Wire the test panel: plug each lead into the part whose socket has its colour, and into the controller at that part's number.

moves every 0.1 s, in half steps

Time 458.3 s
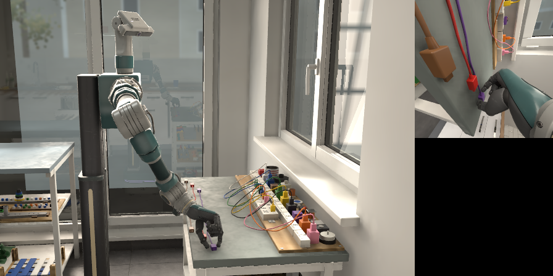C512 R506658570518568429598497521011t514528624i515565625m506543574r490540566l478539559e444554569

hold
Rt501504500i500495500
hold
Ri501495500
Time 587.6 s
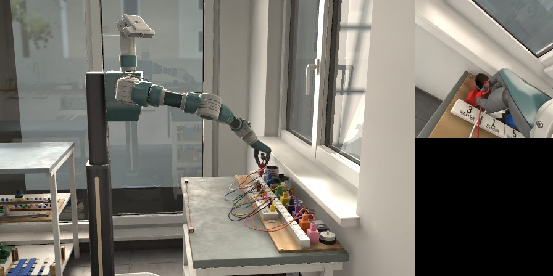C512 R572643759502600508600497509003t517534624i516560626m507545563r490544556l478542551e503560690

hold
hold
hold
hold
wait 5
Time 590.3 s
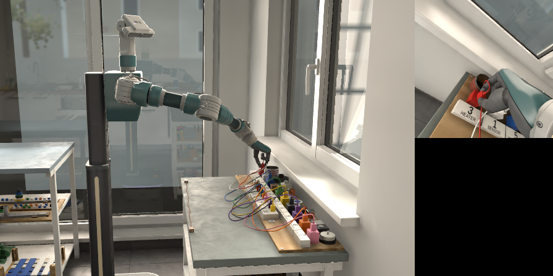C512 R572643759504600509599495510003t513535624i517560626m507545563r490544556l478542551e502562690

R492512500498514500500t504521492i503477491
R490512503498524500500t505524491i504474489
R490514503t505525490
R492516500
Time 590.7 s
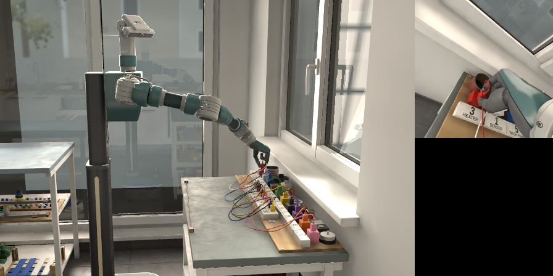C512 R572643760505600508600495500003t513535624i515560626m507545563r490544556l478542551e502563692

R492516498500508502500e499504510
R492518498500514502500
R494518500498518502500
R494520502498516502500
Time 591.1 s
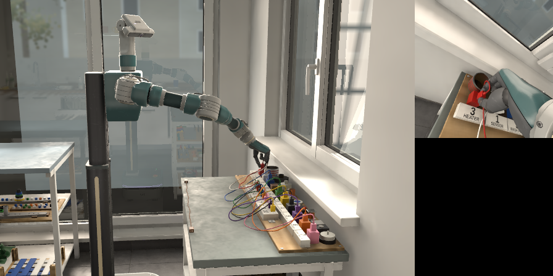C512 R572644759506600508600495492003t513535624i515560626m507545563r490544556l478542551e502563695

R494520500498506502500
R494520498498494502500
R494522498500490502500
R492522498500490502500
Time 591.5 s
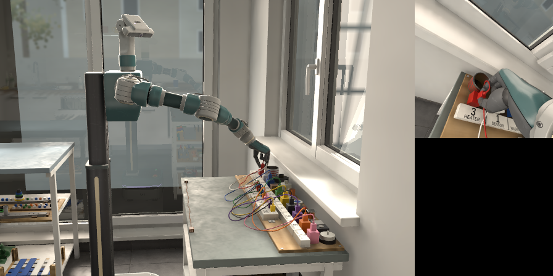C512 R572644760505600507600495492003t513535624i515561626m507545563r490544556l478542551e502563695

hold
hold
hold
R492520500498490502500t506534483i507464481
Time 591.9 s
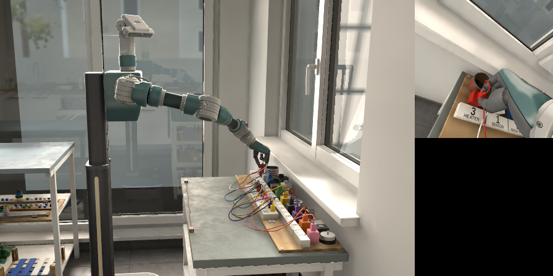C512 R572644760505600508600495495003t513535624i515561626m507545563r490544556l478542551e502563694

R492522500498482502500t507537481i508462478
R492522498498490502500i508461478
R492524500500502502500t507537481
R492528500498506502500
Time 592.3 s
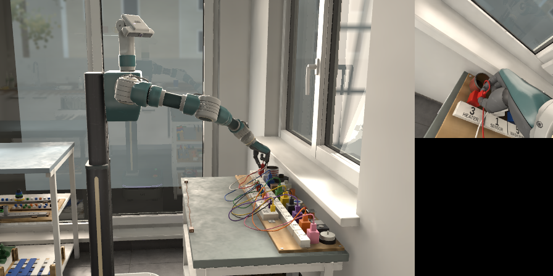C512 R572644760505600508600495501002t513536623i516561626m507545563r490544556l478542551e502563693

R492530500498506502500t507537480
R492532500498502502500
R492534498498498502500
R492534498498496502500
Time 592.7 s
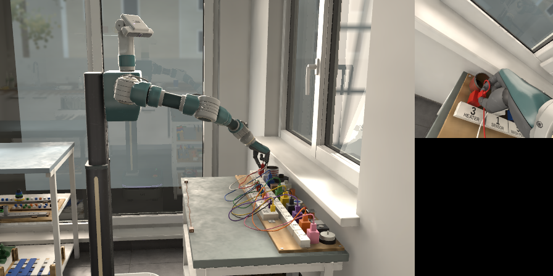C512 R571645760506600508600494499001t513537623i516561626m507545563r490544556l478542551e502564694

hold
hold
R492534498500512504500t508538480i509458476
R490534499500522504500e499516524
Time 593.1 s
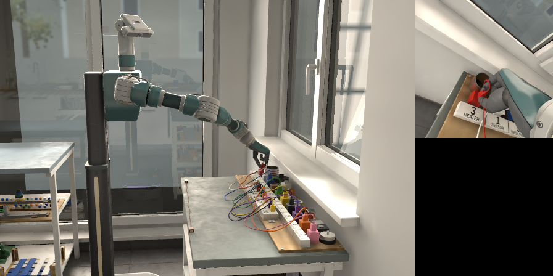C512 R571645760506599508600494497001t513537623i516561626m507545563r490544556l478542551e502564694

R492534498
R494532496498500504500t508539479i509458475
R494534496498492506500
R494534496498494506500
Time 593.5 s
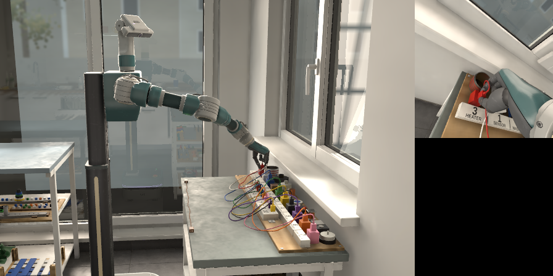C512 R571645760507599508599493492002t512536623i516561626m507545563r490544556l478542551e502564695

hold
R492534498498502506500
R492534498498504506500
hold
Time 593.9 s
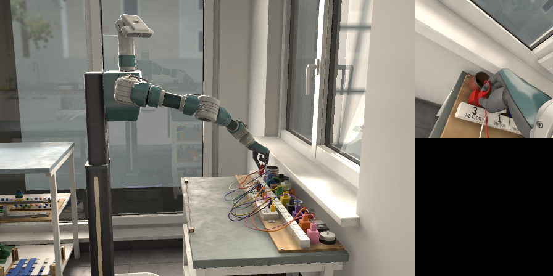C512 R571645760507599508600493493002t512536623i516560625m507545563r490544556l478542551e502564695

hold
R494518500
R496504502
R498498502
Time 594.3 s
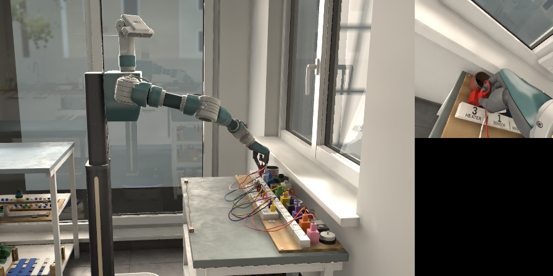C512 R571645760506600507600494492002t512536623i516560625m507545563r490544556l478542551e502564695

R496494502
hold
Rt508537480i508461478
Rt508534483i507464481m500500499l500500499
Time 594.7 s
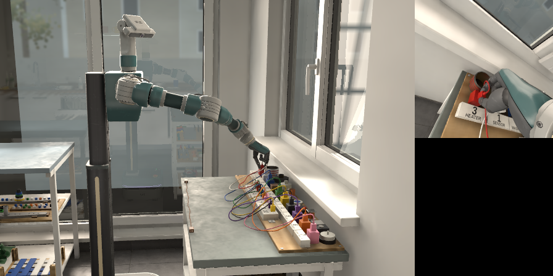C512 R571645760505600507600496492002t511536624i516560625m507545563r490544556l478542551e502563695

Rt508535483i507463481
Rt508536481i508462479
R496500502t507531486i506467484
R496504502t506528488i505470486m500500501
Rt506521492i504477491m500500502r500499502l501500501
Rt504505498i501493497m500499504r500498505l501499503
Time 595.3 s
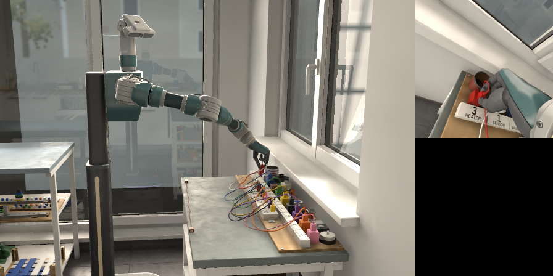C512 R571645760505600507600496492002t512535624i517560626m507545563r490543556l478542550e502563695

Rt503494500i499504499m500499510r500496507l501497507
Rt502493500i498505499m500500508r500498507l501498507
Rt503493500i498506500m500500506
R496498500t501497501m500500503r500501503l500500503
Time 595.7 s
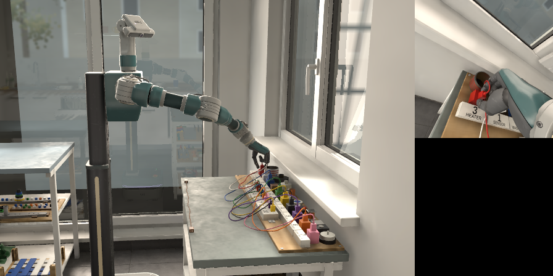C512 R571645760505600507600496492009t515530624i516562624m507544572r490540564l479539557e502564695

R494478500i498505501r500500502
R490456497
R467438492t499501500e506458466
R441434485502500500500i500499500e503452446
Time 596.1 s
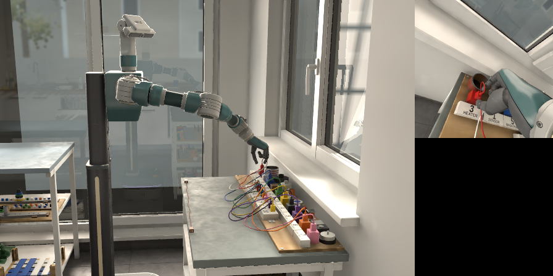C512 R569639760505600507600496492013t516528625i515567625m507544574r490540566l479539560e503558690

R421446478510498499500i500498500e496466426
R408462475516496501500e489478418
R402476471518496501500i500498500
R400484471520496501500
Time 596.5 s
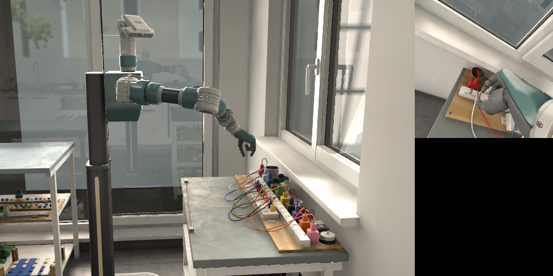C512 R550628755505598517600496494012t515528625i515566626m507544574r490540566l479539560e501552673

R398490472522496501500
R396496472522496501500e466516422
R398500472522496501500e462518426
R402502473524496503500e456524426
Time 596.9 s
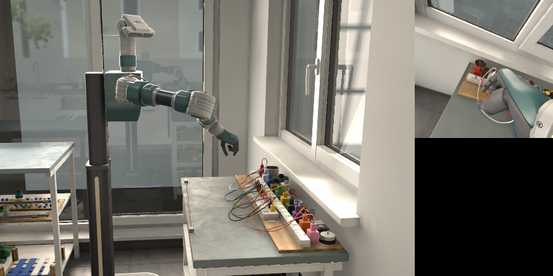C512 R529626749505594533600496496011t515528625i515565626m507544574r490540566l479539560e494556656

R406506473524494503500e450528427
R408508471524494501500e444530431
R410512473524496501500e440532433
R410516473522496501500e434536438
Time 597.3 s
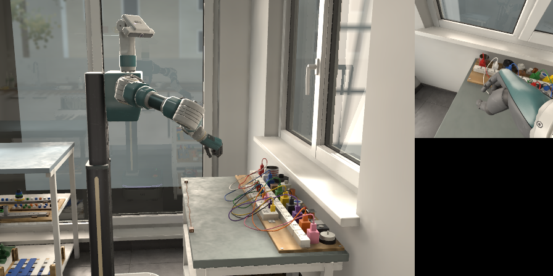C512 R510627743504587549600497499011t515528625i515565626m507544574r490540566l479539560e483563641

R410524473522496501500e431534442
R410532475520496501500
R413546477520496499500
R417560479518496499500
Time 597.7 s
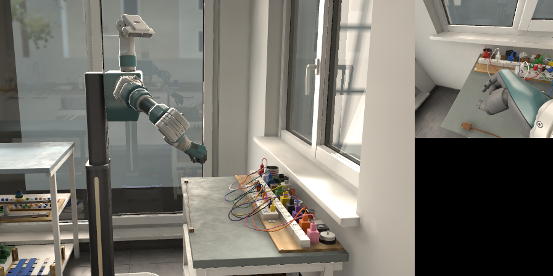C512 R493632738502580560600497501011t515528625i515565626m507544574r490540566l479539560e468571630

R429574484512496499500e449540483
R445580491506498500500e472538498
R466570496
R482552499
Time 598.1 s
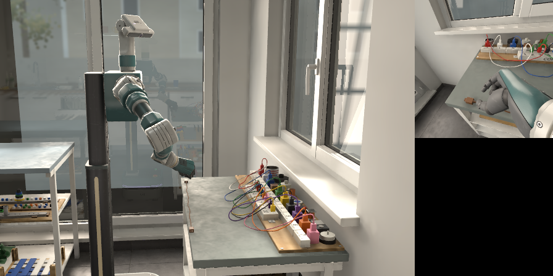C512 R478650734501575566600496503011t515528625i515565626m507544574r490540566l479539560e460580629

R492528500500500500500
hold
hold
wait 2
R500500502
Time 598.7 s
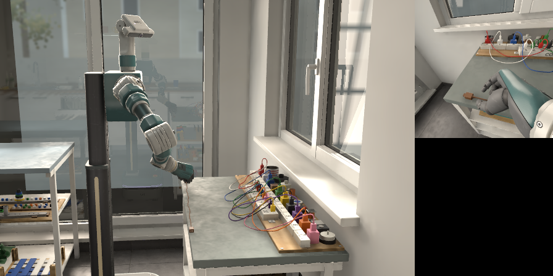C512 R478653734501575566600496503011t515528625i515565626m507544574r490540566l479539560e459582630

R502500502
hold
hold
hold
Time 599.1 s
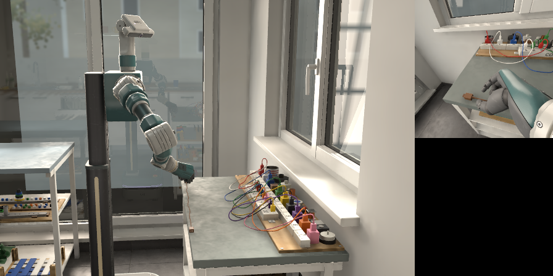C512 R478654734501575566600496503011t515528625i515565626m507544574r490540566l479539560e460582630

R497502518
R498506536
R498516544500502500500e522532535
R498526540e520532537
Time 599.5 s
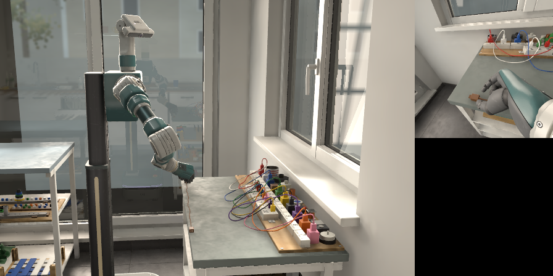C512 R478655740501575566600497502011t515528625i515565626m507544574r490540566l479539560e463586634

R497530524
R496526508
R496514500
hold
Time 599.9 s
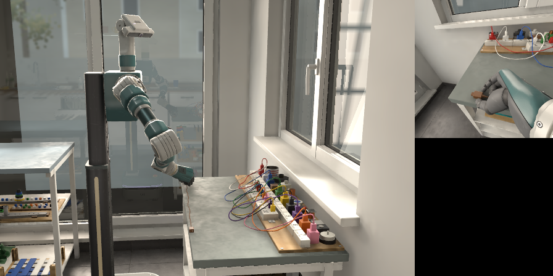C512 R478660742501575566600496502010t518530624i515565626m507544574r490540566l479539560e464590638

R498506502
Rt497502500i500497500
Rt497504500i500495500
Ri501494500
Rt497505500i501494500
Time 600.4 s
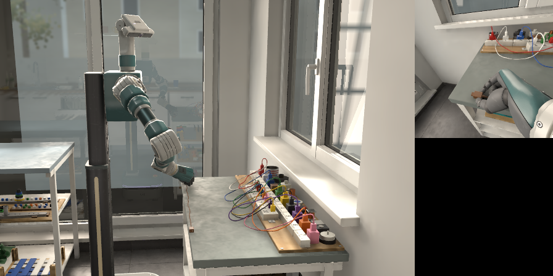C512 R478660743501575566600496502006t518531625i515562626m507544574r490540566l479539560e464590638

Rt497503500
Rt498505498i501494498r500500499
Rt498510496i501489496m500500497r500500497l500500498
Rt498514495i502486495l501500497
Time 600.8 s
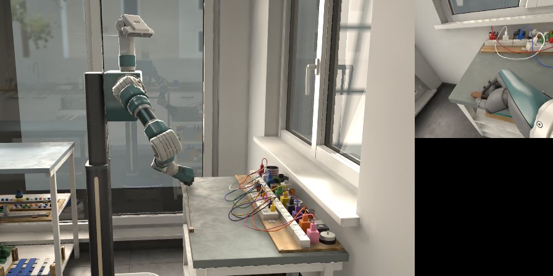C512 R478660743501575566600496502005t518532624i516560626m507544573r490540565l478539559e464590638

Ri502488496m500500497r500500497
Ri502488496m500500497r500500497l501501497
Rm500500497
Rm500500497r500500497l500500498
Rm500500497r500500497l500500498
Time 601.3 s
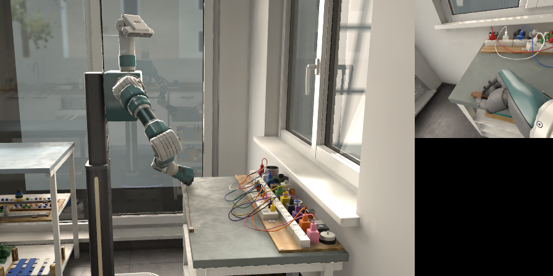C512 R478660743502575566600496502004t518533624i516559626m507544568r491540561l479540555e464590638

R500500500t498514496i502486495m500500497l500500498
R512480501t499515495i503485494m500500497r499501498l500501498
R528452500t499516495m500500497r499501498l500501498
R534422498498500500500t500511497i502490497e523448481
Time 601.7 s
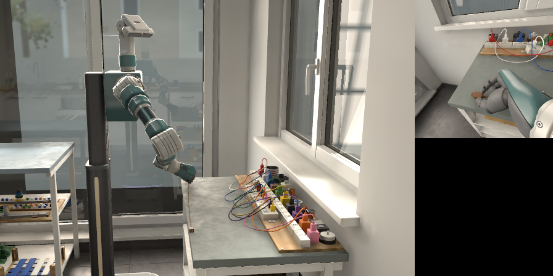C512 R480657743501575566600497502004t517533624i516559625m507544565r490541558l479540553e465588637

R536406490492500500500t500507498i500494498m500501498r500501499l500501499e527432476
R543404478482500499500m500501500r500502499e527420474
R552410467474498497500t501508498i500492498r500502500e523414477
R562426457468498498500t501507498i501493498e519412479
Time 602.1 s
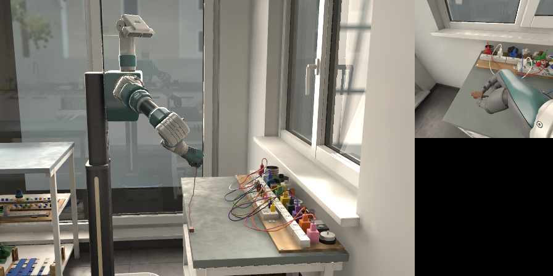C512 R489638739502580559600496502005t516533624i516560625m507545563r490542556l478541551e471572633

R569442450466498498500l500500501e515414485
R569458448464500498500
R565470448462500498500
R557478451462498498500
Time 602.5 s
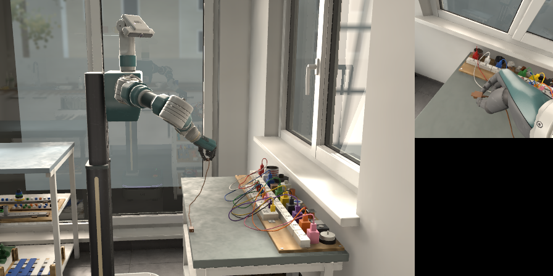C512 R504627728503593538600496504005t517533624i516560626m507545564r490543557l478542552e474556631

R550482455462498498500
R552488457462500496500
R558490461462500496500t501508498i501492498
R562494463464498498500t501507498e528468527
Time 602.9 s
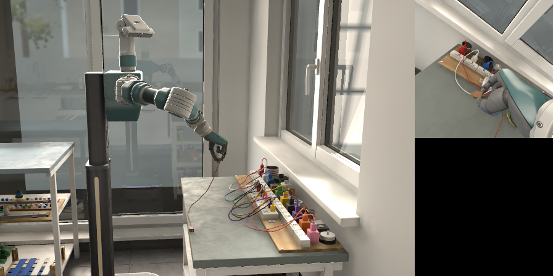C512 R517623717504599511600495506005t517533624i516560626m507545564r490543557l478542552e478549633

R564494464464498498500m500499501
R574496464462500496500t501509498i501491497
R584498467462500496500t501510497i502489496m499500500r500500499l501500499
R593500471464500496500t501512497i502488496m499501499e539486548
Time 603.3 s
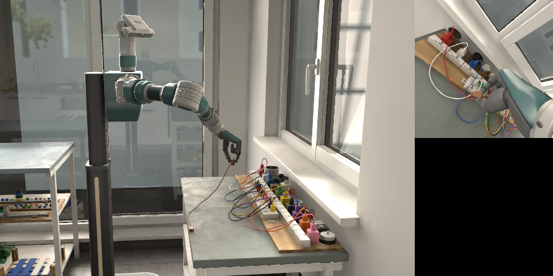C512 R535623706505598481600496508004t518533624i516560625m507544564r490543557l478541552e485544641

R597502471464500498500t501514496i502487496e539482550
R599504473466498498500t501515495i502486495m500500499e537492552
R599508477472498496500t500516495i502485495e535500556
R599516478482500497500
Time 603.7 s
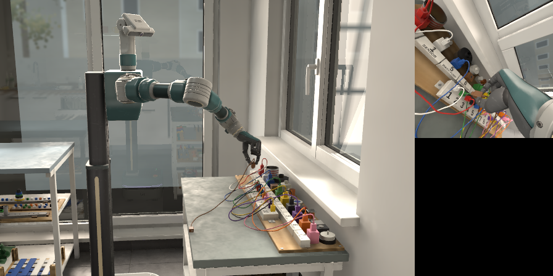C512 R556624699506591458599498510004t518534624i516560626m506545563r490543556l479541551e493542652

R595522481490500499500t500515495
R577542488
R554562495
R528564498e512540531
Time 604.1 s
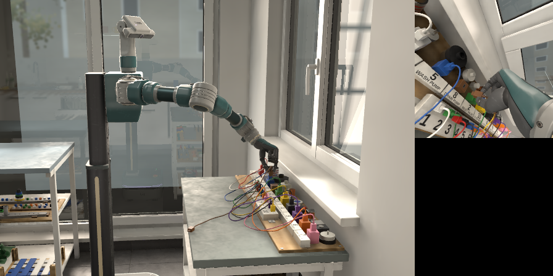C512 R573633696506588454600498510004t518534624i515560626m506545563r490543556l479541551e497549661

R508554502
R504532508
R511512513t500512496i502486495
R517498515t499507498i501491497
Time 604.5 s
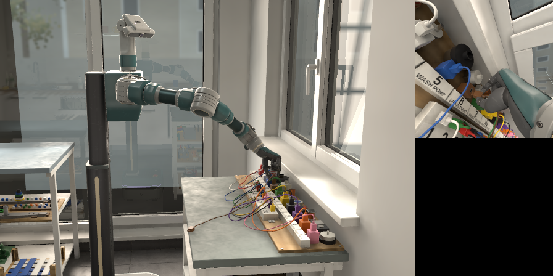C512 R576640696507589454599498510004t518534624i515560626m506545563r490543556l479541551e499553666

R515498513t499506499i501492498
R504498506t499507498i501493498m500500501
R496498498r500500501l500500501
R494496494t500508498
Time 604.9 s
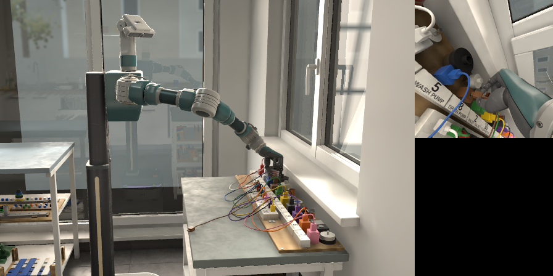C512 R578640698507589454599498510005t518533625i515560626m506545563r490543556l478541551e499554667

hold
hold
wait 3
R496498502
hold
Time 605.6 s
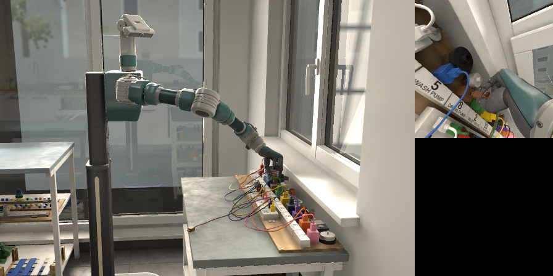C512 R578640697507589454599498510005t518533625i515560626m506545564r490543557l478541552e499554667

hold
hold
R496500506490500499500
R497504510478500499500
R497508510476500499500
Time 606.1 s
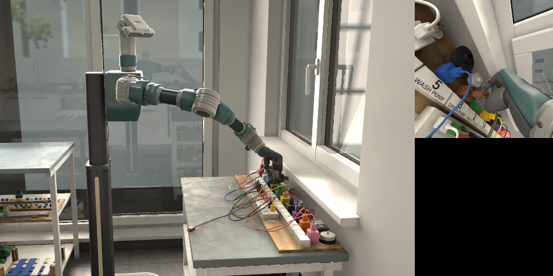C512 R577641698507585448599498510005t518533625i515560626m506545564r490543557l478541552e500554670

R496508508480500499500
R496506504488500501500
Rm500499501
Rt501509497i501491497
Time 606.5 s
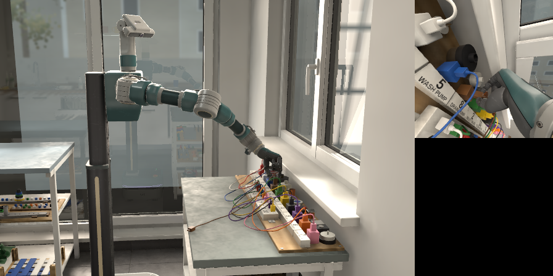C512 R577641698507580440599499510005t518533625i515560626m506545564r490543557l478541552e501556675

Rt501510497i502489497m500500499r500500499l500500499
Rt501511496i502488496
Rt501512496i502486495
R496502502502500500500t502515495i503484494
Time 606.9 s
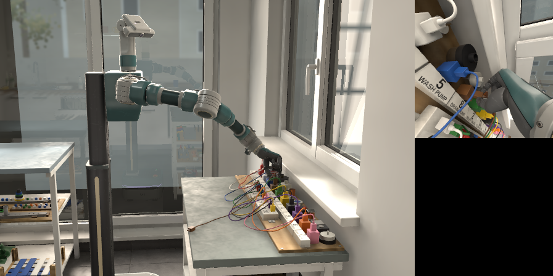C512 R577642698507579440599499510004t518533624i516560626m506545563r490543556l478541551e501556675

R496502502516500501500t501516495i503483494e497496484
R498502502528498502500
R496502502534498504500
R494502502536500504500
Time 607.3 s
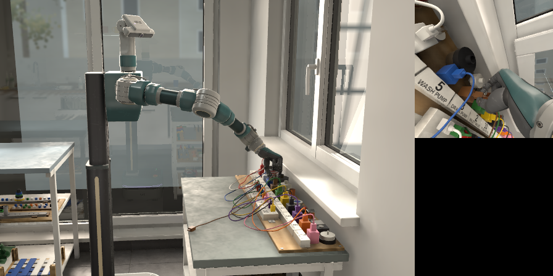C512 R577642699506588453599499510004t517533624i516560625m506545563r490543556l478541551e500555669

R496502502538500504500
R498502500538500504500t503517495
R496502498536500504500e484502463
R496500498536500504500
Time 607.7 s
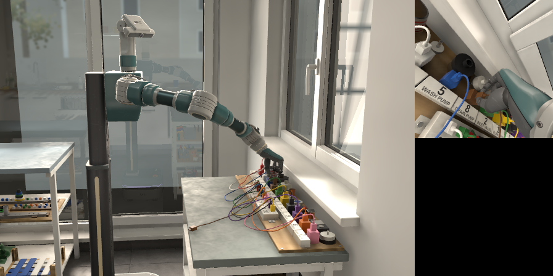C512 R577642699504597478600499510004t518534624i516560626m506545563r490543556l478541551e496555660

R498500498536500504500
R498500496534500502500t498517494i503481493
R498500498522500501500
R498500500
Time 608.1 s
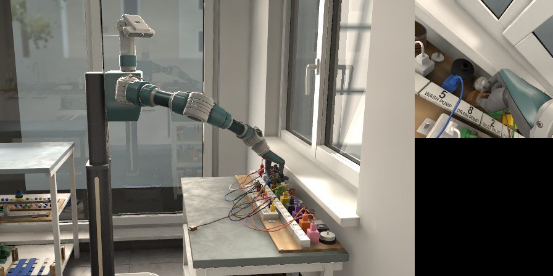C512 R577642699502600499600498509004t518534624i516560626m506545563r490543556l478541551e493556653

hold
hold
R496500500
hold
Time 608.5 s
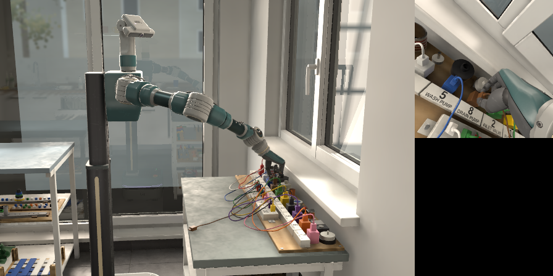C512 R578642699502600501600498509004t515533624i516560626m506545563r490543556l478541551e492556653

hold
hold
R496502502500504500500t502519493i504480492
R496504500500508498500t502520493
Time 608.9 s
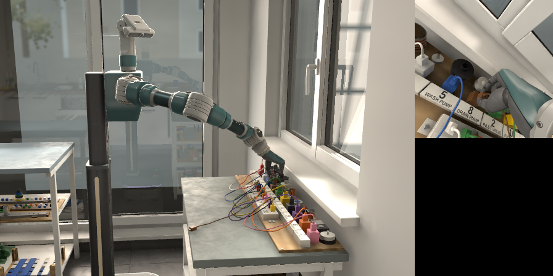C512 R577642699502600501600498508004t515533624i516559626m506545563r490543556l478541551e492556653

R496506500500510498500i503479492
R498506502500508500500
R496508502500500500500
R494508500498494500500
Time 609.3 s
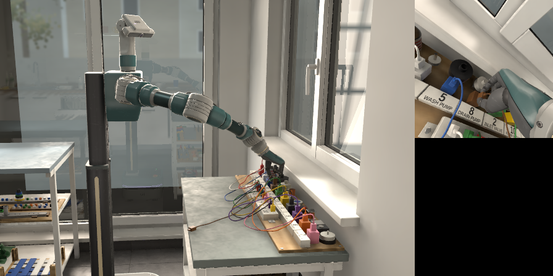C512 R578643699503600501600497504004t515533624i515559626m506545563r490543556l478541551e492557653

R496508498498504500500
R498510498500516500500
R496510500500510500500
R496510500498498500500
